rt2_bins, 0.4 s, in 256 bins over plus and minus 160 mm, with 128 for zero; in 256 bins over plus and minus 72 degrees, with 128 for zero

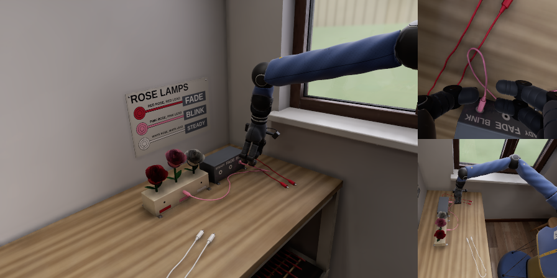R 973 -348 71, 17 2 -98, -49 87 -7, 23, tips 0 -24 159, 15 22 160, -15 22 160. Base. Camera 126 243 583, 84 -39 -37, -44 -89 -6

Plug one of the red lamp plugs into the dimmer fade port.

0 98 117 140 111 124 195 216 128 128 128 128 128 128 128 128 128 128 128 128
